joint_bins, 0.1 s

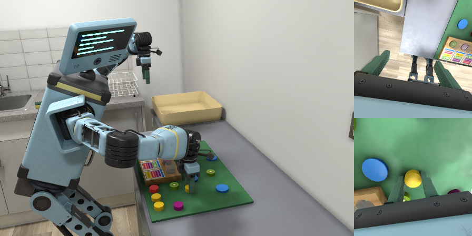R joints 126 70 -113 109 89 -76 36, 452 -393 25, -1 0 -100, 5 -100 0, 36. L joints 145 47 -82 111 -60 109 -110, 397 216 327, 0 0 -100, 0 -100 0, 100. Torso joints 413. Base. Camera 170 -1415 717, 22 91 -35, 97 -25 -4

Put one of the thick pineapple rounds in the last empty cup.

128 128 128 128 128 128 128 78 128 128 128 128 128 128 128 232 128 128 128 128
